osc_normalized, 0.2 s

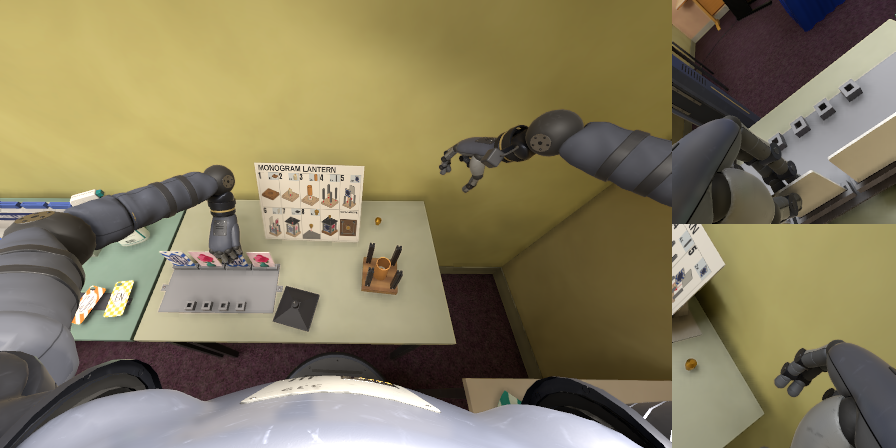R 575 -281 291, 0 0 -100, 87 50 0, 55, tips 15 12 124, 24 82 126, 7 82 125, -10 40 66, -21 39 59. L 439 318 100, 0 0 -100, 100 2 0, 0, tips 15 -38 125, 24 -53 126, 6 -54 125, -10 -40 66, -21 -39 60. Base. Camera 121 2 757, 55 2 -84, 4 -100 0

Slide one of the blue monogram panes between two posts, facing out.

[0.000, 0.000, 0.000, 0.000, 0.000, 0.000, -0.15, 0.000, 0.000, 0.000, 0.000, 0.000, 0.000, 0.000, 0.000, 0.000, 0.000, 0.000, 0.000, 0.000, 0.000, 0.000, 0.000, 0.000, 0.000, 0.000, 0.000, 0.000, 1.00, 0.004, -0.007, -0.005, 0.000, 0.000, 0.000, 0.003, -0.008, -0.002, 0.000, 0.000, 0.000, 0.000, 0.000, 0.000, 0.000, 0.000, 0.000]
